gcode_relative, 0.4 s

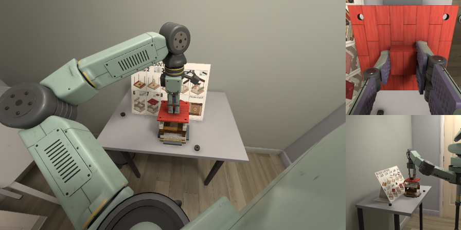R 555 -237 999, -1 0 -100, -81 59 1, 31. Base. Head -30 45. Camera 227 -41 1330, 61 -35 -71, -50 -87 0

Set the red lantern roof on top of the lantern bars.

G91 G1 X-0.2 Y0.3 Z-21.8 A0.2 B-0.1 C0.2 S22.5
